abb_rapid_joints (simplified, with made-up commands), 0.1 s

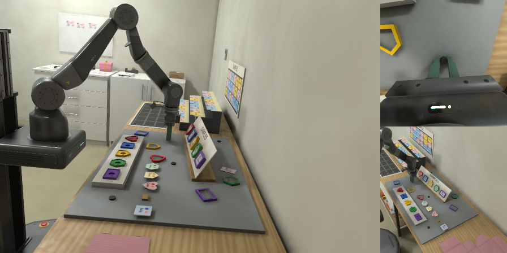R joints -26 49 86 0 45 26, 547 164 28, 0 0 -100, 2 100 0, 19. Torso joints 442. Base. Camera 597 -1148 487, 3 96 -29, 99 0 10
MoveAbsJ [-25.7,48.7,86.4,0.3,44.8,26.5], v10, fine, tool0;
g_MoveTo 18.7;
Set_torso [441.8];
Set_base [0.0,0.0,0.0];

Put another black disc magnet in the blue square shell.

MoveAbsJ [-25.6,47.1,87.1,0.3,45.9,26.3], v80, fine, tool0;
g_MoveTo 14.7;
Set_base [0.0,-0.2,0.0];
